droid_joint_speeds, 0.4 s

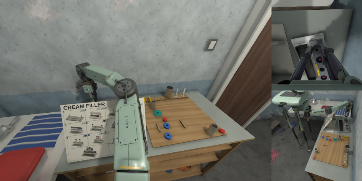R joints 10 107 -99 59 -70 91 -41, 839 218 905, 0 0 -100, 100 -3 0, 27. Torso joints 612. Base. Head -9 34. Camera 244 -13 1361, 82 -12 -55, -15 -99 0

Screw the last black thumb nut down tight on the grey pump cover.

[0.02, -0.01, 0.00, 0.04, -0.01, -0.02, 0.01, 0.85, 0.000, 0.000, 0.000, 0.000, 0.00, 0.00]
